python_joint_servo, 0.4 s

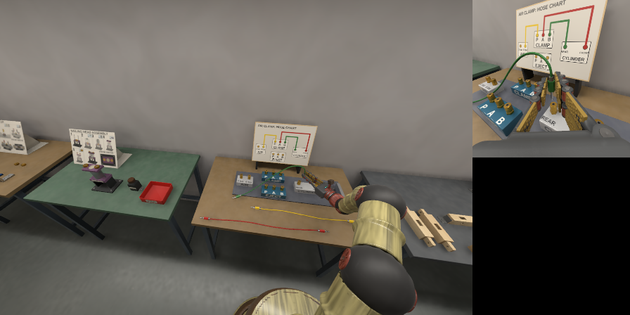R joints 35 40 42 68 112 69 29, 786 -231 174, 89 43 -14, 44 -90 -1, 16. Torso joints 302. Base. Camera 63 192 961, 74 4 -67, 5 -100 0
arm.servo_j([0.607, 0.698, 0.739, 1.180, 1.958, 1.205, 0.498])
arm.gripper.move(0.016)
torso.move(0.302)
base.move(0.000, 0.000, 0.000)

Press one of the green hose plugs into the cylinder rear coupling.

arm.servo_j([0.594, 0.735, 0.747, 1.153, 2.009, 1.210, 0.462])
arm.gripper.move(0.000)
